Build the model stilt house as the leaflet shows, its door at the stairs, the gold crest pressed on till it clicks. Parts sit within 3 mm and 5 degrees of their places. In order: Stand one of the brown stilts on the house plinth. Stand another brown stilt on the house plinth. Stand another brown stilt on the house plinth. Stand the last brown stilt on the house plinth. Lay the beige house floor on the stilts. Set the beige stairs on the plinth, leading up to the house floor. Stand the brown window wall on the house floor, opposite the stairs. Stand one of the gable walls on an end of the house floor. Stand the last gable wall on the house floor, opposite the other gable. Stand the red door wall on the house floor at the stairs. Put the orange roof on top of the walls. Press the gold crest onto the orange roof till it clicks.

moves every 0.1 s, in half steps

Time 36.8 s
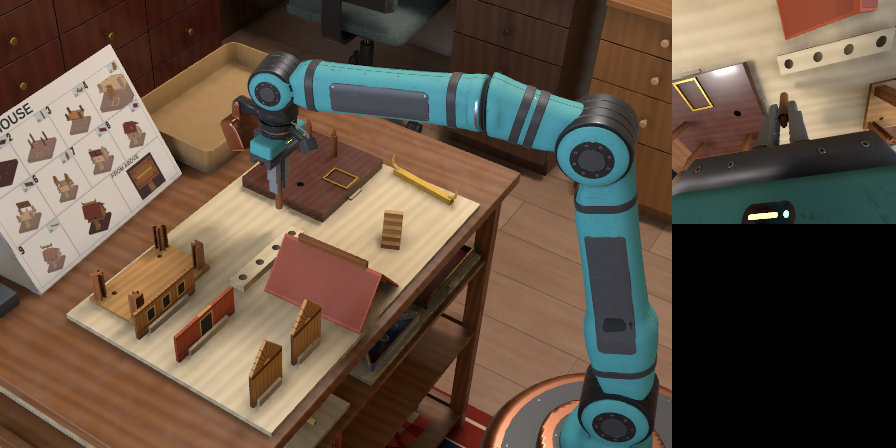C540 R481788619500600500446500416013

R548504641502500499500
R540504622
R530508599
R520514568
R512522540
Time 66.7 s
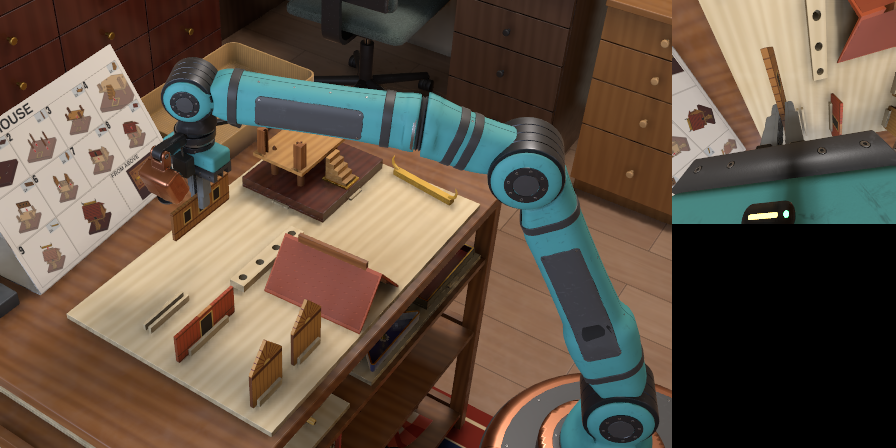C540 R447774586500600499584500445005

R558426639
R557440642
R559458645
R557476646
R560492647
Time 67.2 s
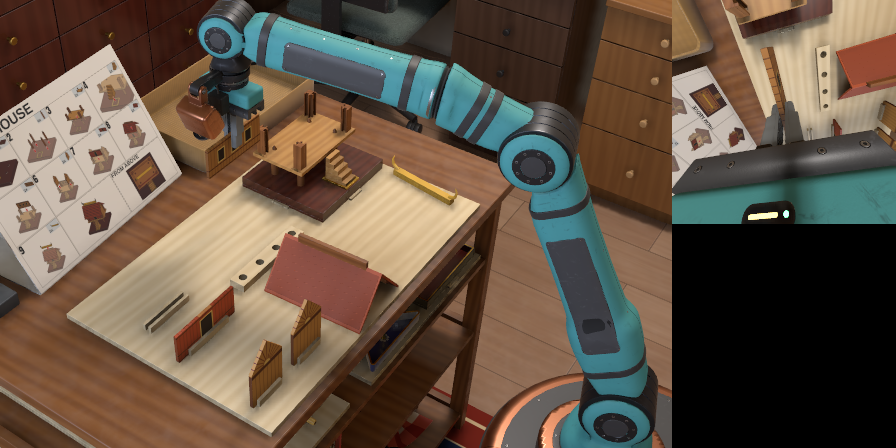C540 R459762615500600499584500445005

R560500647
R560504647
R559504645
R558504644
R554504637
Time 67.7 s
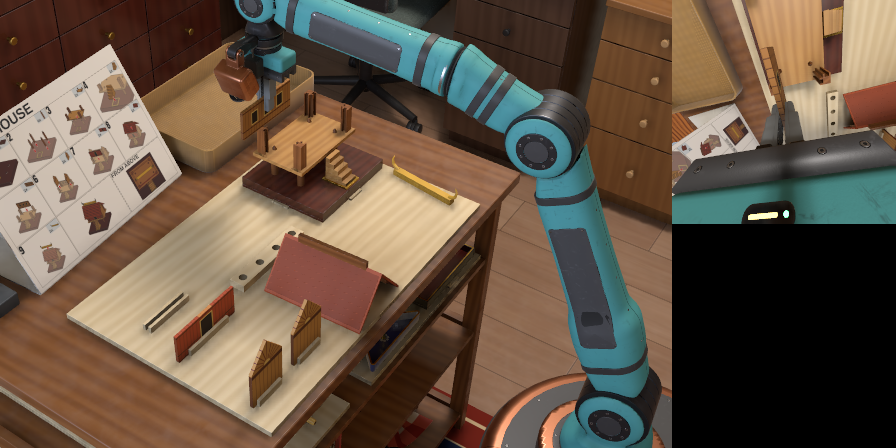C540 R473761647500600499584500445005

R549504626
R540508601
R529512574
R517518544502500499500
R508524523
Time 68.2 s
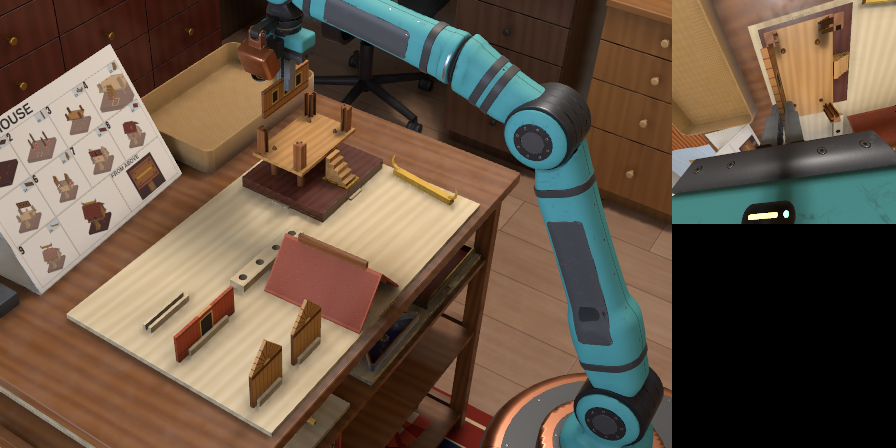C540 R480762664500600500584500445005

R501524509
R499518503
R498512501
hold
hold
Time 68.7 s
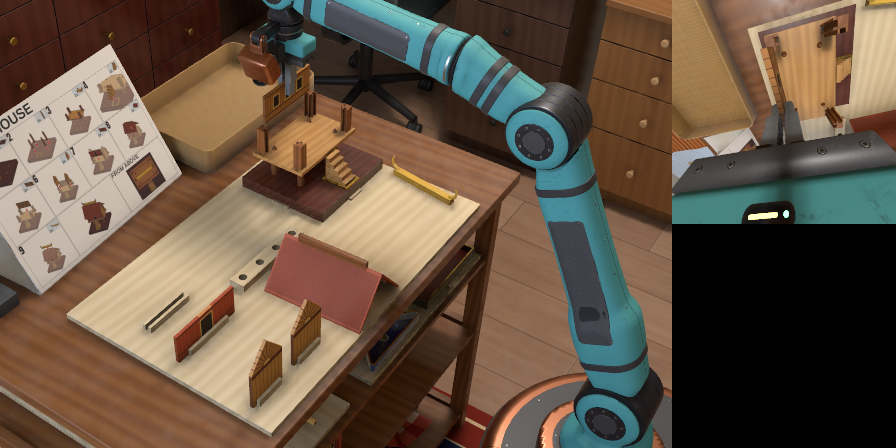C540 R481765665500600500584500445005

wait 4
R496504501
hold
hold
R498504501
hold
hold
R498506501
R498508501
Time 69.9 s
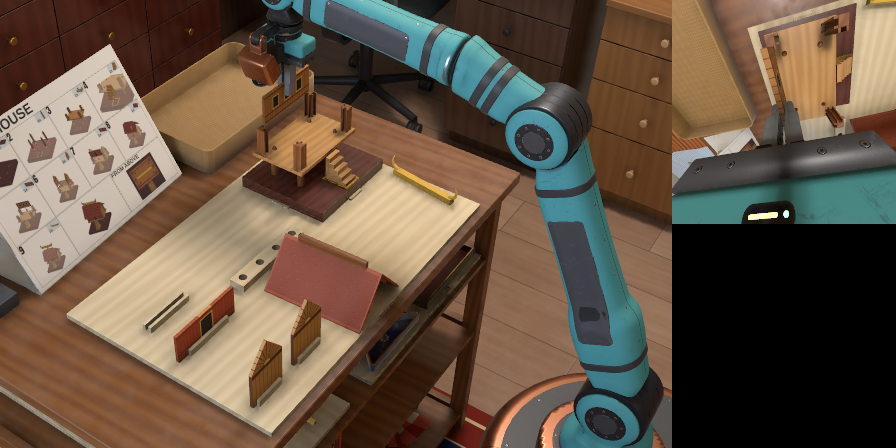C540 R480765665500600500584500445005

R498512501
R498514501
R498518501
R498518501
R498518501
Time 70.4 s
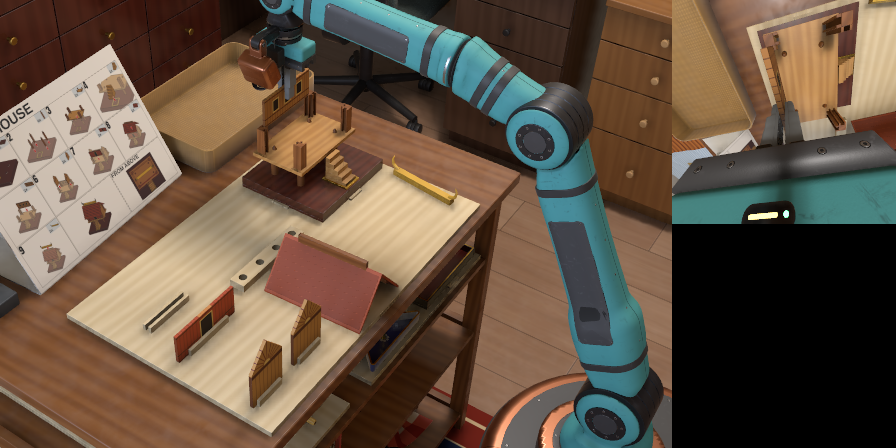C540 R480768665500600500584500445005

R498518501
R498518501
R498518501
R498518501
R498518501
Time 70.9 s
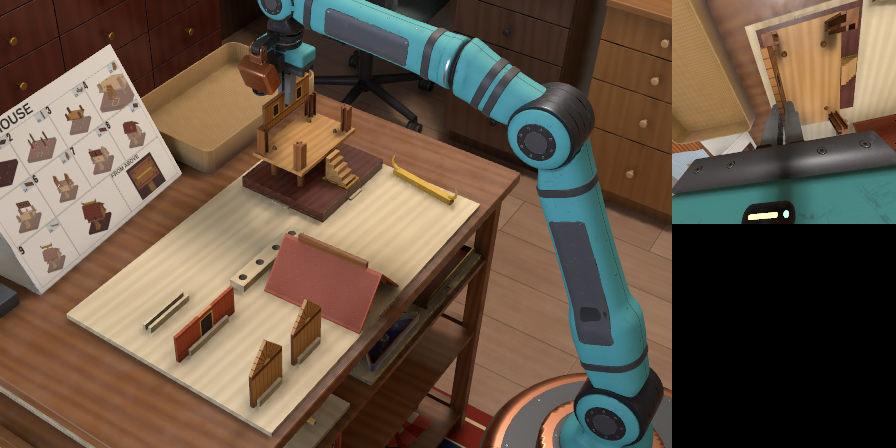C540 R480771665500600500584500445005

R498518501
R498518501
R498518501
R498520501
R498520501
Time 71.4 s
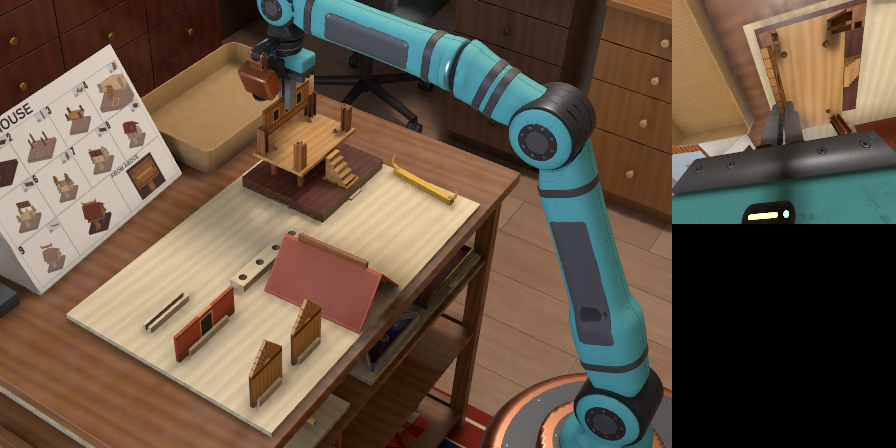C540 R480774665500600500584500445005

R499520503
R499518503
R498518501
R498518501
R498518501
